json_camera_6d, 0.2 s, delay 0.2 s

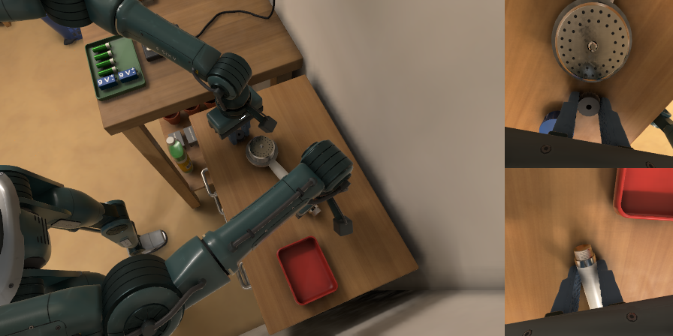R 117 72 636, 4 36 93, -78 59 -19, 23. L -31 -78 707, 4 38 92, -78 59 -21, 27. Base. Camera 636, -5 -38 -92
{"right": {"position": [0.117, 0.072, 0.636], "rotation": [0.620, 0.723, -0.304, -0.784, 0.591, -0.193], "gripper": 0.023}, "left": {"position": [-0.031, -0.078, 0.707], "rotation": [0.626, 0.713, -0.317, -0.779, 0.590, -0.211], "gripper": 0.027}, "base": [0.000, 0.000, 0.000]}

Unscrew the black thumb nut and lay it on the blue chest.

{"right": {"position": [0.117, 0.072, 0.637], "rotation": [0.619, 0.724, -0.304, -0.784, 0.590, -0.193], "gripper": 0.001}, "left": {"position": [-0.030, -0.078, 0.709], "rotation": [0.626, 0.712, -0.317, -0.779, 0.591, -0.210], "gripper": 0.000}, "base": [0.000, 0.000, 0.000]}
